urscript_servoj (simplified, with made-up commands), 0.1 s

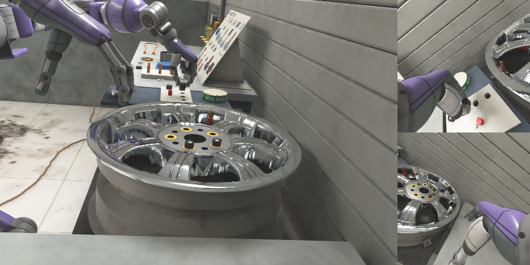R joints 146 85 -71 128 90 -93 43, 418 -311 1043, 0 0 -100, 100 0 0, 96, tips 15 -12 123, 21 106 124, 4 106 125, -13 107 122. L joints 136 63 -95 100 72 -65 41, 606 295 915, 0 0 -100, -100 0 0, 6, tips 15 -31 124, 16 -62 125, 7 -43 67, -10 -41 58. Torso joints 291. Base. Camera 525 -830 1197, 12 92 -37, 99 -9 10
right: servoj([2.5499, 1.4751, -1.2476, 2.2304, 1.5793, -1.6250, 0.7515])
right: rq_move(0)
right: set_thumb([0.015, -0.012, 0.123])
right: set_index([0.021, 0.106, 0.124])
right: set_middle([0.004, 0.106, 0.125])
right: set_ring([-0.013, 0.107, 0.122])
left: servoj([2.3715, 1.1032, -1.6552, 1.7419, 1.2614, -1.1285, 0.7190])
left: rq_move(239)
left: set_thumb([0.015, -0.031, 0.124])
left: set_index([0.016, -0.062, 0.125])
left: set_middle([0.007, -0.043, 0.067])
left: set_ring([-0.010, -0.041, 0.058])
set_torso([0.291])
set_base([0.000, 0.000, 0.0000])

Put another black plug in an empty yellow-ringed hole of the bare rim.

right: servoj([2.5517, 1.4749, -1.2488, 2.2299, 1.5798, -1.6251, 0.7513])
left: servoj([2.4135, 1.0199, -1.6951, 1.8199, 1.2221, -1.1720, 0.8850])
left: rq_move(255)
left: set_thumb([0.016, -0.045, 0.119])
left: set_index([0.018, -0.049, 0.121])
left: set_middle([0.007, -0.043, 0.065])
left: set_ring([-0.010, -0.042, 0.056])
set_base([0.000, 0.000, 0.0001])
